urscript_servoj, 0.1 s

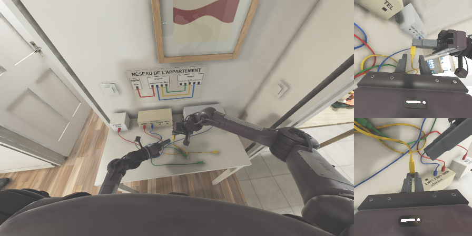R joints 60 25 -85 85 -46 -15 -52, 503 53 100, 18 50 -85, -15 86 48, 7. L joints -22 6 7 100 -50 -1 57, 442 94 101, 67 -69 -26, -20 -50 84, 30. Torso joints 854. Base. Head 5 52. Camera 130 7 738, 61 5 -79, 9 -100 0
servoj([1.0430, 0.4447, -1.4883, 1.4883, -0.8018, -0.2595, -0.9063]) # right
rq_move(239) # right
servoj([-0.3906, 0.1075, 0.1180, 1.7430, -0.8742, -0.0158, 0.9887]) # left
rq_move(186) # left
set_torso([0.854])
set_base([0.000, 0.000, 0.0000])
set_head([0.0866, 0.9075])

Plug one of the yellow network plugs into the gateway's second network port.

rq_move(255) # right
servoj([-0.3819, 0.1092, 0.1142, 1.7345, -0.8756, -0.0166, 0.9885]) # left
set_base([0.000, 0.000, -0.0001])
set_head([0.0851, 0.9074])
